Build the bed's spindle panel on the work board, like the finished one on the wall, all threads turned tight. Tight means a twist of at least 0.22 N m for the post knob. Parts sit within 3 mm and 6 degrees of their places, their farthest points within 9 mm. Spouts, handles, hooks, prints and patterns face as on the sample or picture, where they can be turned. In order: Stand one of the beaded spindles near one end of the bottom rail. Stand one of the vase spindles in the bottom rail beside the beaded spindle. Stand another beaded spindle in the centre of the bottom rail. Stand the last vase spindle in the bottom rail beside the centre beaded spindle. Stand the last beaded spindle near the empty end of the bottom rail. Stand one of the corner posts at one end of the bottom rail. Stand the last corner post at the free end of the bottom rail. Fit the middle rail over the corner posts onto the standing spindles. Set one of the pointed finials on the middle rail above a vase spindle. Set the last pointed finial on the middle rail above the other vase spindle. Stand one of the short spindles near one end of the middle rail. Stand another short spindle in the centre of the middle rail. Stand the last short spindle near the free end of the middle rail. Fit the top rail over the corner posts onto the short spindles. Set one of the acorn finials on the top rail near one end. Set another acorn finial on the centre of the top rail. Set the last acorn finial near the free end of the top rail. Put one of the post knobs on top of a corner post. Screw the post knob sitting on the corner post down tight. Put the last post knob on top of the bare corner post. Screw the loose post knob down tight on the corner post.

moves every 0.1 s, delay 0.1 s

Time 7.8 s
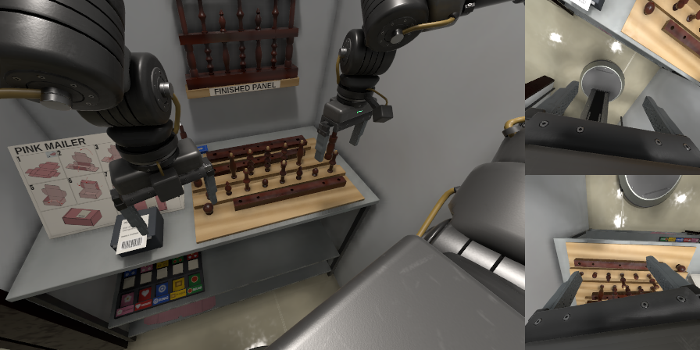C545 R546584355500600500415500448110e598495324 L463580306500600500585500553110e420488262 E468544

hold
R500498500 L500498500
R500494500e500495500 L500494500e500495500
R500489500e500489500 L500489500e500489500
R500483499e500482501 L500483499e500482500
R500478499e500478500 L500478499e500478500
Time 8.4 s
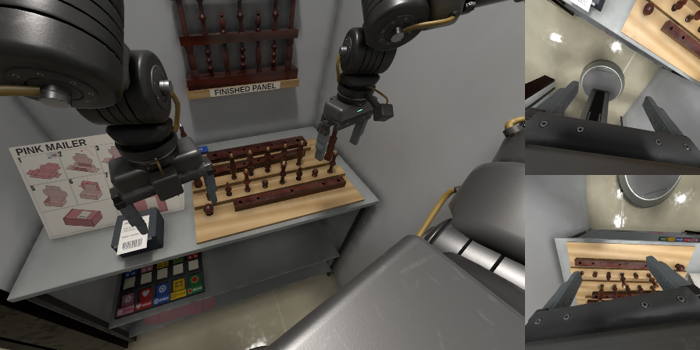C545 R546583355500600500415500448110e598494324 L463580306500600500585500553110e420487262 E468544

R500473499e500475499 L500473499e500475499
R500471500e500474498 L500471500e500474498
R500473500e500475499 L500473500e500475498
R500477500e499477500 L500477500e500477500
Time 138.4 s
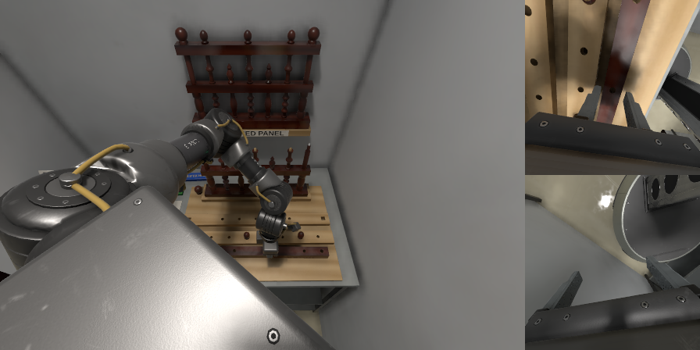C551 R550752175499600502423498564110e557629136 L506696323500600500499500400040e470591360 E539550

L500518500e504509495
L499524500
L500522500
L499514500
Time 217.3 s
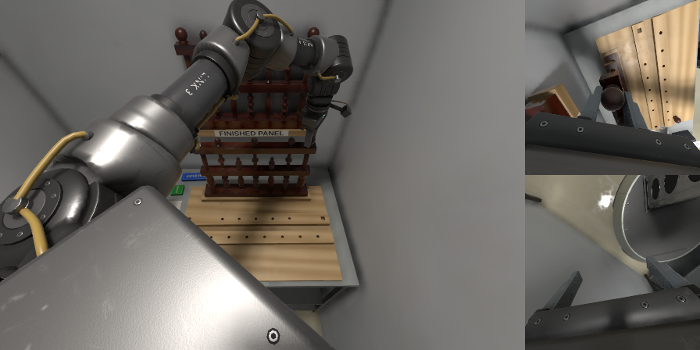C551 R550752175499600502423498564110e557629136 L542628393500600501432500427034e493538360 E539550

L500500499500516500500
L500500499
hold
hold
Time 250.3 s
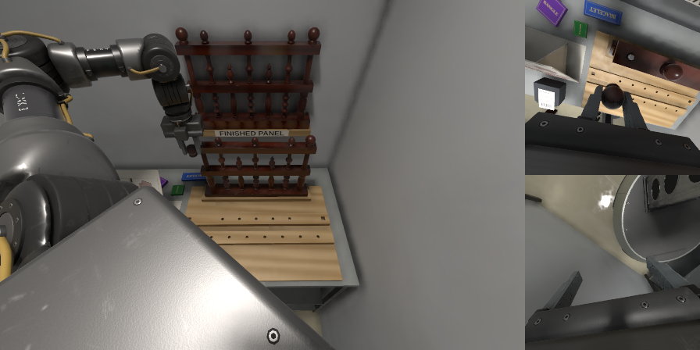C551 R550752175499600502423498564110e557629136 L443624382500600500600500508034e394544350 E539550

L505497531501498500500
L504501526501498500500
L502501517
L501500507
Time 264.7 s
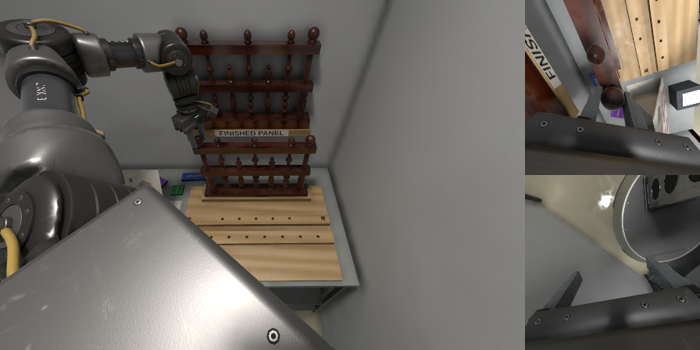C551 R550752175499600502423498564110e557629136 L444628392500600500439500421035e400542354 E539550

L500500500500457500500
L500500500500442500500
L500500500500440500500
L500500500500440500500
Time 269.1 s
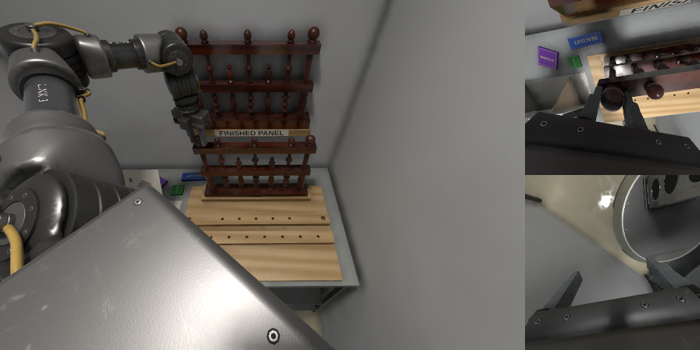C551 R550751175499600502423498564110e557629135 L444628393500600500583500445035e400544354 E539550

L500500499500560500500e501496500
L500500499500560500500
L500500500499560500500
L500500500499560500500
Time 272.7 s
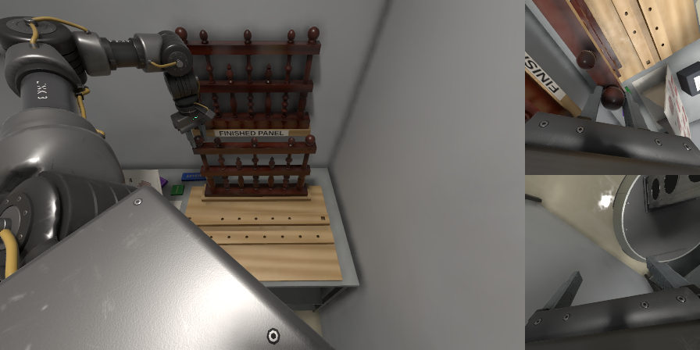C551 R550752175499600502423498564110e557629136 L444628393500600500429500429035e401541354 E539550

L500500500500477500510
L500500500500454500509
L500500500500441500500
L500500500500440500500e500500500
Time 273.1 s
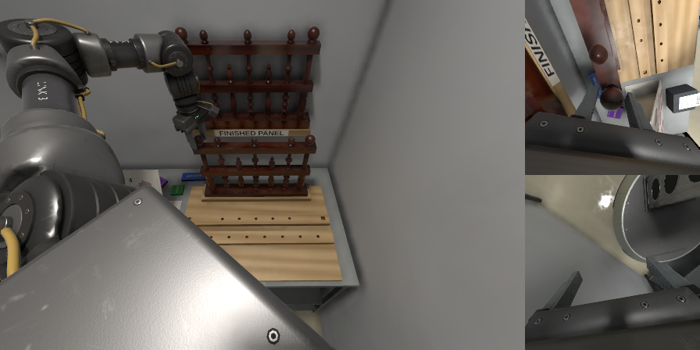C551 R550752175499600502423498564110e557629136 L444628393500600500471500404045e401543354 E539550

L500500500500440500500
L501499500500441500500
L500500499500440500500
L500500500500440500500e500501500
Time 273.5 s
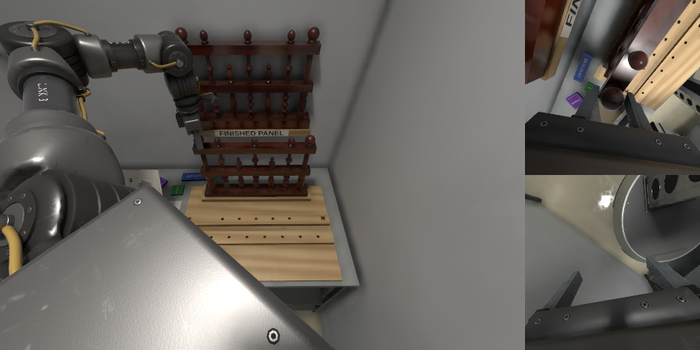C551 R550752175499600502423498564110e557629136 L444628392500600500551500414044e400543354 E539550

L500500500500440500500
L500500500500441500500
L500500500500440500500
L500500500500448500486e500500500
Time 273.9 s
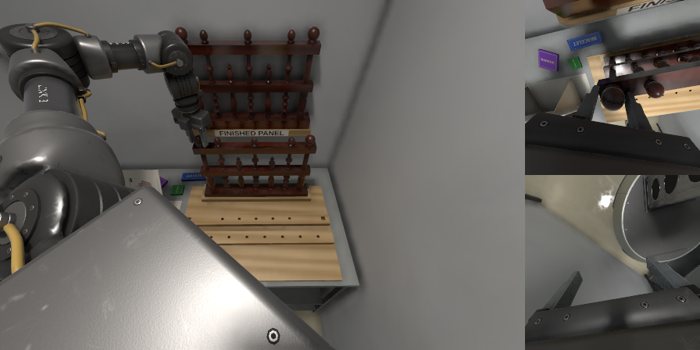C551 R550752175499600502423498564110e557629136 L444628393500600500598500478044e400544354 E539550

L500500500500486500500
L500499500500528500500
L500500500500554500500
L500500500500560500500e500498500
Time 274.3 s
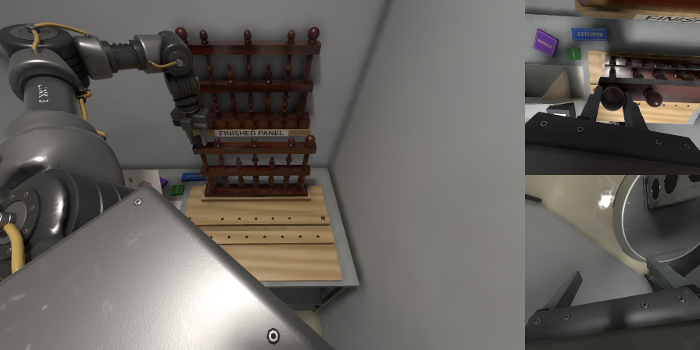C551 R550752175499600502423498564110e557629135 L444628393500600500593500463034e400544354 E539550

L500500499500560500500
L501500499500559500500
L501500500500559500500e501496500
L501500500499560500500
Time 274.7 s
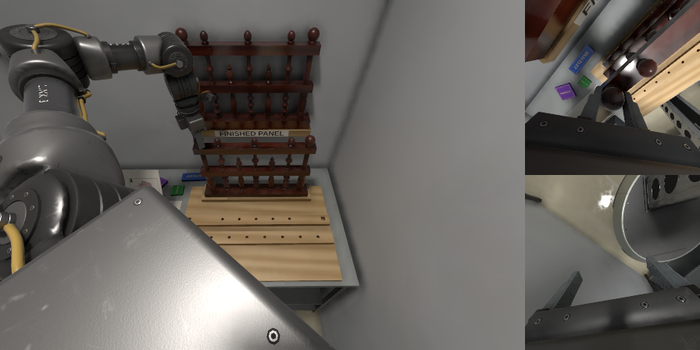C551 R550752175499600502423498564110e557629136 L444629393500600501536500407034e401543354 E539550

L500500500499560500500
L500500499500560500500
L500500499500559500500e501496500
L500500499500553500510
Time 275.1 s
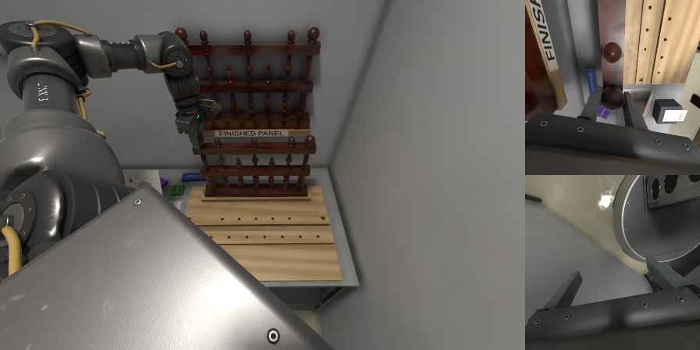C551 R550752175499600502423498564110e557629136 L444629392500600500457500410034e401542354 E539550

L500500500500515500500
L500500500500472500500
L500500500500447500500
L500500500500441500500
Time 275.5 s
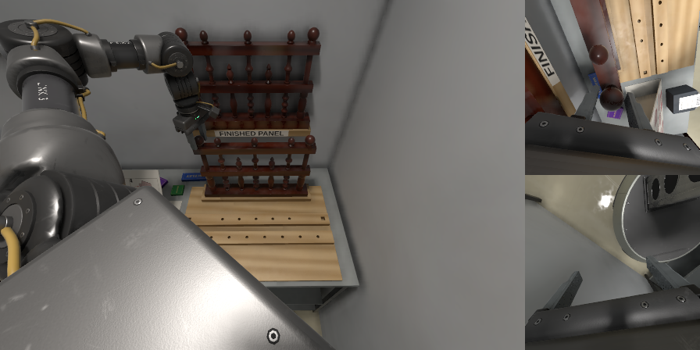C551 R550752175499600502423498564110e557629136 L444629392500600500471500404044e401543354 E539550

L500500500500440500500e500500500
L500500500500440500500
L500499500500441500500
L500499500500441500500
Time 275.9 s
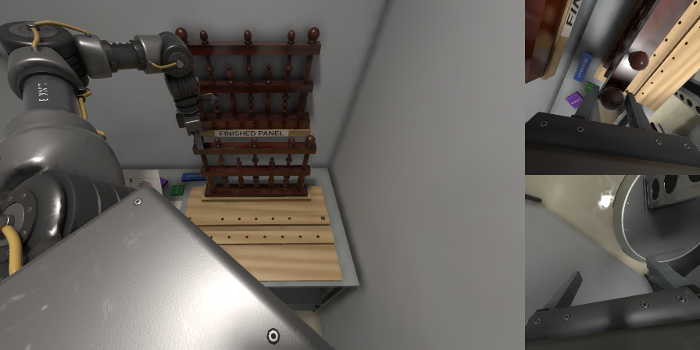C551 R550752175499600502423498564110e557629136 L444629393500600500551500414044e401543355 E539550

L500500500500441500500e500500500
L500500500500440500500
L500500500500441500500
L500500499500448500486
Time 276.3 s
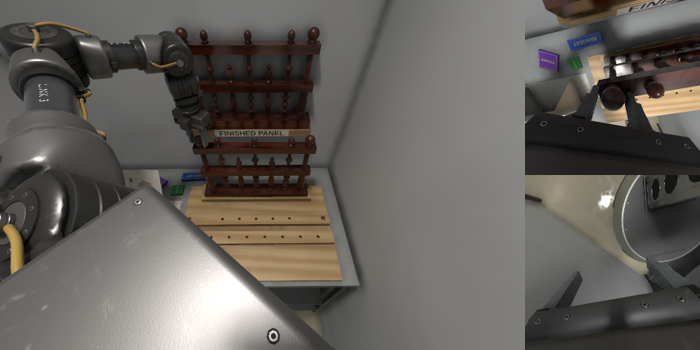C551 R550752175499600502423498564110e557629136 L444628393500600500598501478044e401544355 E539550

L500500500500486500500
L500500500500528500500e499496499
L500500500500553500500
L500500500500559500500
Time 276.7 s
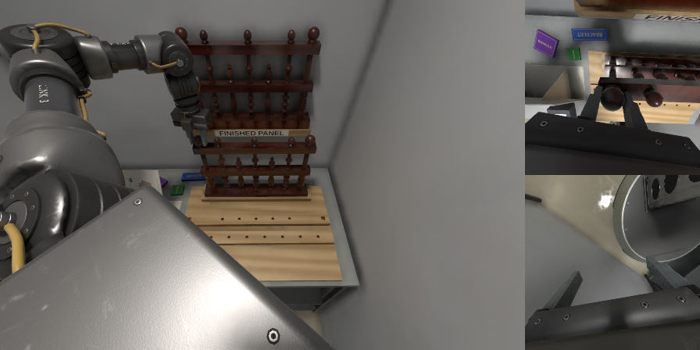C551 R550751175499600502423498564110e557629135 L444628393500600500593500463035e401543354 E539550

L500500500500560500500
L500500500500560500500
L501500499500560500500e501495500
L501500499499560500500
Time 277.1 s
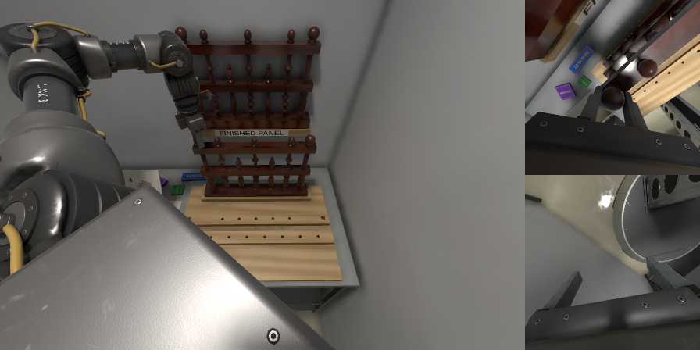C551 R550751175499600502423498564110e557629135 L444628393500600501536501407035e401543354 E539550

L500500499499560500500
L500500500499560500500
L500500500500560500500
L500500500500556500500e501496500
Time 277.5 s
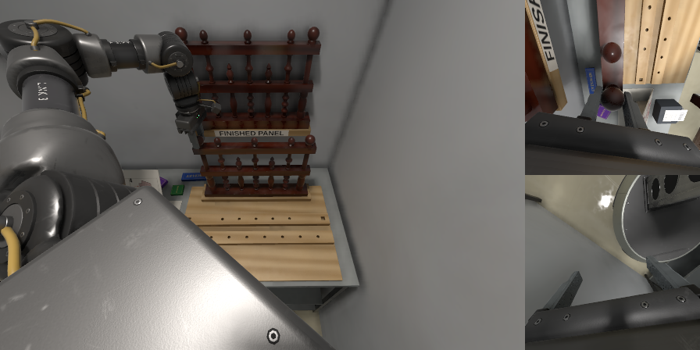C551 R550752175499600502423498564110e557629136 L444629392500600500456500410035e401542354 E539550

L500500499500537500500
L500500500500516500500
hold
hold
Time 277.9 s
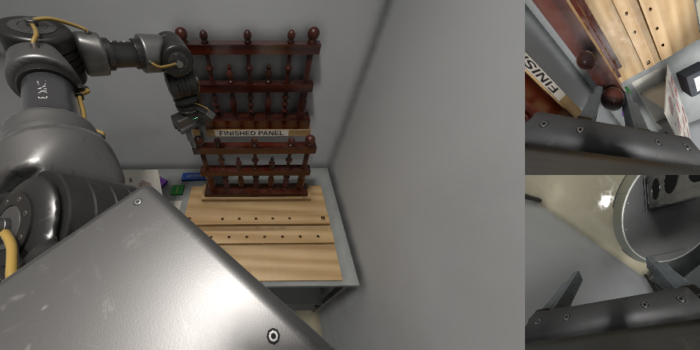C551 R550751175499600502423498564110e557629136 L444628393500600500429500429035e401541355 E539550

hold
L500500499500477500510
L500500499500454500500
L500500500500441500500
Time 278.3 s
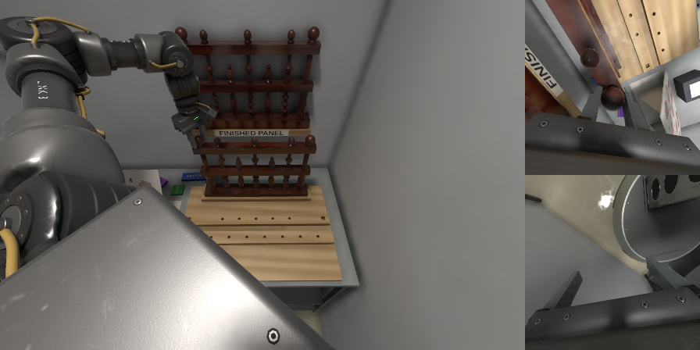C551 R550751175499600502423498564110e557629135 L444628392500600500452500412035e401542355 E539550

L500500500500440500500e500500500
L500500500500440500500
L500499500500440500500
L500500500500441500500
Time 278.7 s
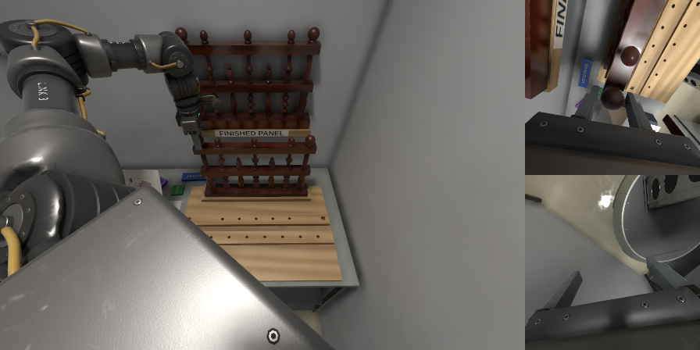C551 R550752175499600502423498564110e557629136 L444629392500600500531500405045e401543355 E539550

L500500500500440500500
L500500500500440500500e500500500
L500500500500440500500
L501499500500440500500
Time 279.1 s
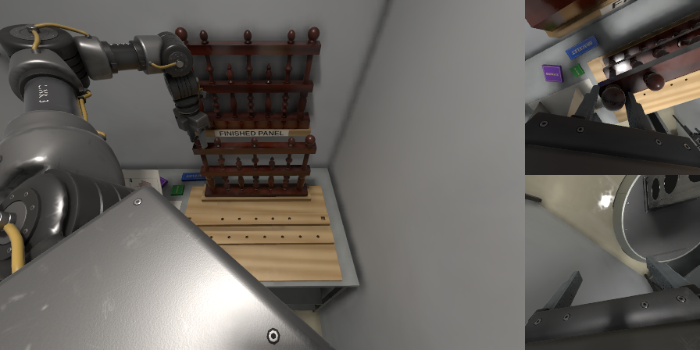C551 R550752175499600502423498564110e557629136 L444629393500600500591500459045e401544354 E539550

L500500500500448500486
L500500500500486500500
L500500500500528500500e501496500
L500500500500554500500
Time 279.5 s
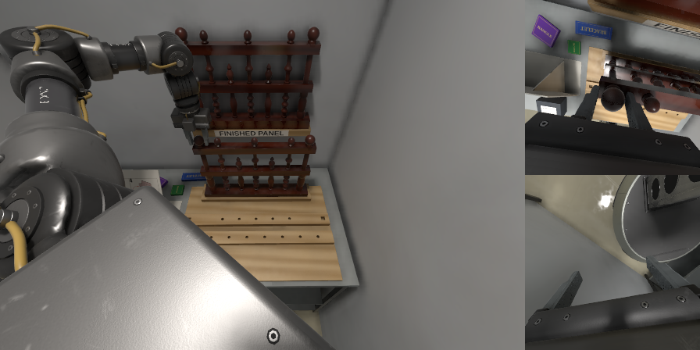C551 R550752175499600502423498564110e557629136 L444629392500600500598500482035e401544355 E539550

L500500500500560500500
L500500499500559500500
L500500500500560500495
L500500500500560500500e501496500
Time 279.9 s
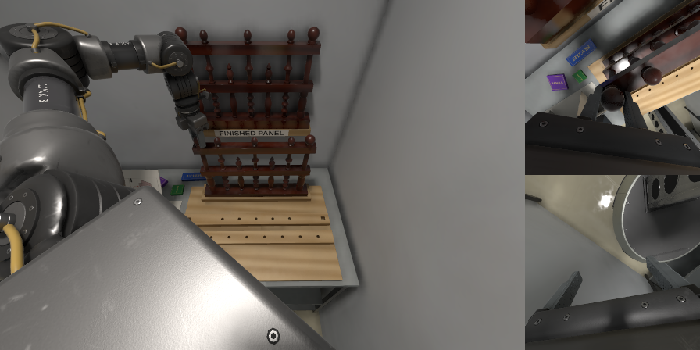C551 R550752175499600502423498564110e557629135 L444629392500600500555500416035e400544354 E539550

L500500500500560500500
L500500499500560500500
L500500499500560500500
L500500500500559500500e501495500
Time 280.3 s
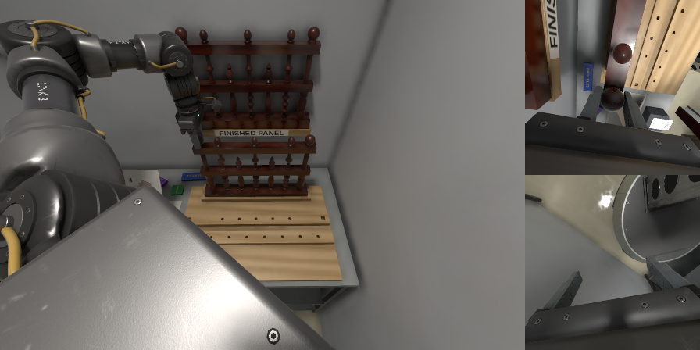C551 R550751175499600502423498564110e557629135 L444629392500600500475500403035e401543354 E539550

L500500500499552500510
L500500500500514500509
L500500500500472500500
L500500500500446500500
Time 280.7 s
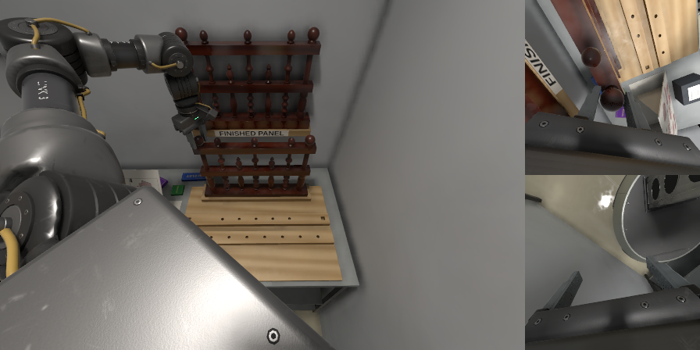C551 R550752175499600502423498564110e557629136 L444629393500600500453500412044e401542354 E539550

L500500500500441500500
L500500499500440500500e500500500
L500499499500441500500
L500499500500440500500
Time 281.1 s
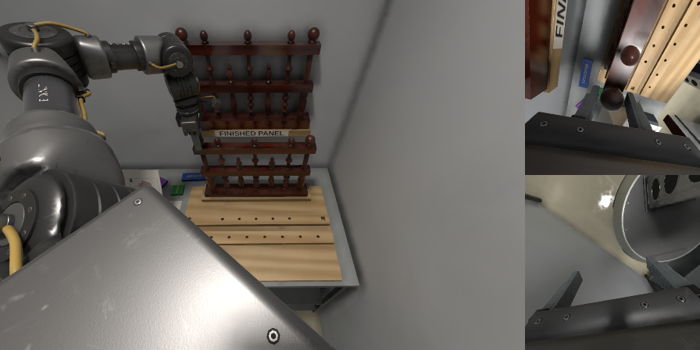C551 R550752175499600502423498564110e557629136 L444629392500600500532500405044e401543354 E539550

L500500500500440500500
L500500500500440500500
L500500500500441500500e500500500
L500500500500440500500
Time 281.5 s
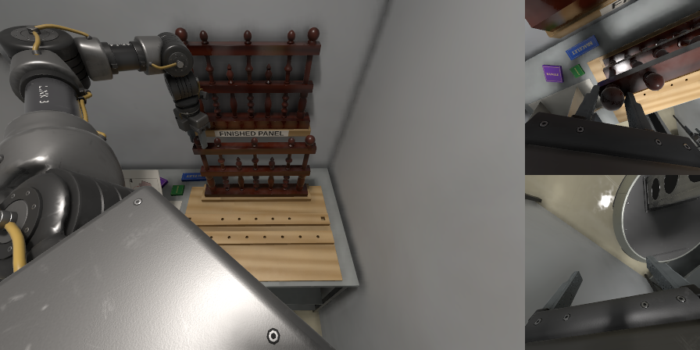C551 R550752175499600502423498564110e557629136 L444629392500600500591500458044e400544354 E539550

L501500500500447500486
L501500500500486500500
L500500500500529500500
L500500500500554500500e499496499
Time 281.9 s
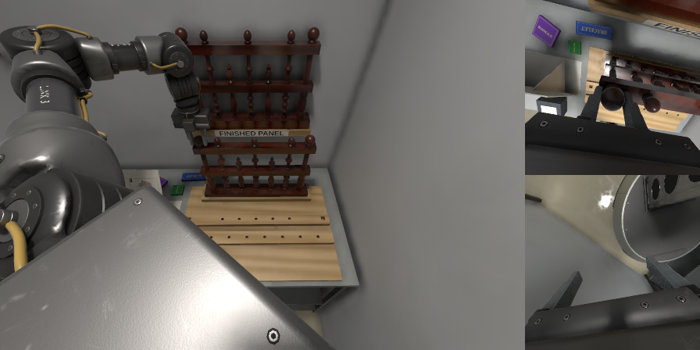C551 R550752175499600502423498564110e557629136 L444629393500600500598500482034e401545355 E539550

L500500500500559500500
L500500500500560500500
L500500500500560500500
L500500500499560500500e500497500
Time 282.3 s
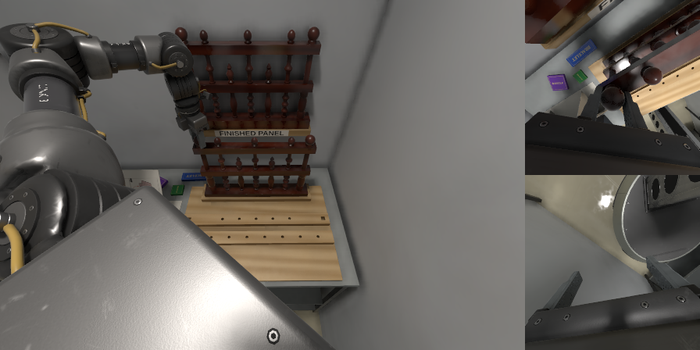C551 R550752175499600502423498564110e557629136 L444629393500600501554501416034e401544355 E539550

L500500499499560500500
L500500499499560500500
L501500499500560500500e501496500
L501500499500559500500
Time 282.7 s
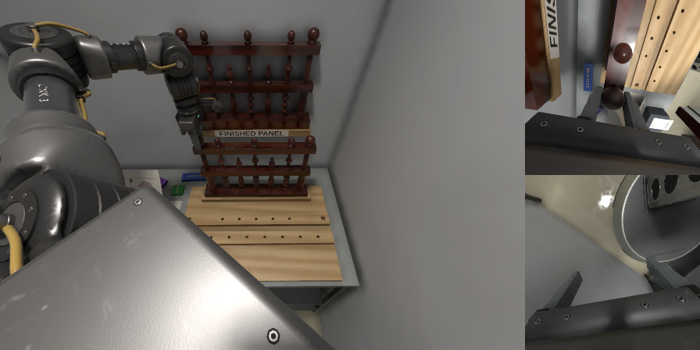C551 R550752175499600502423498564110e557629136 L444629392500600500476500403035e401543354 E539550

L500500500500489500500
hold
hold
hold
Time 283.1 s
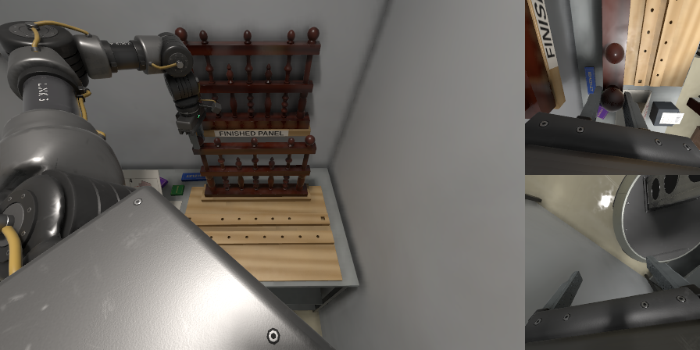C551 R550752175499600502423498564110e557629136 L444629393500600500485500401035e400543354 E539550

hold
L499500500500500500490
hold
hold
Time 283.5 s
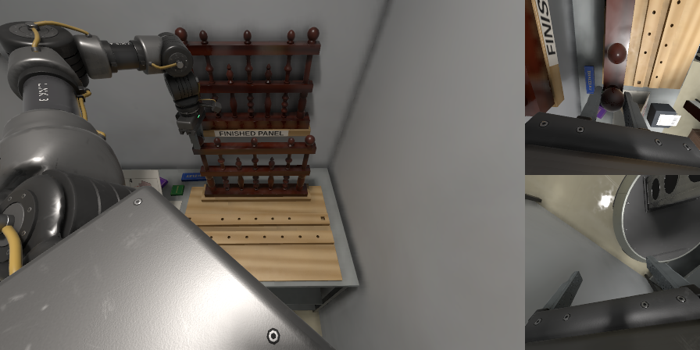C551 R550752175499600502423498564110e557629136 L444629393500600500485500401034e401543354 E539550

hold
L499500500500501500500
L499500500500508500500
L499500500500516500500
L499500500500520500500
L499500500500519500500
